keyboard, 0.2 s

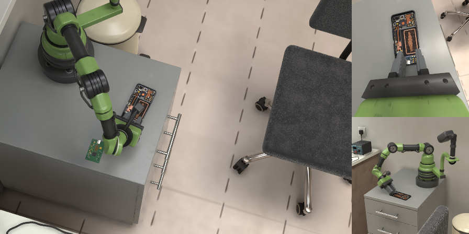R 31 1678 681, 30 65 70, 92 0 -40, 25. Camera 1709, 9 92 38, 100 -10 0

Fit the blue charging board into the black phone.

> f1 x3
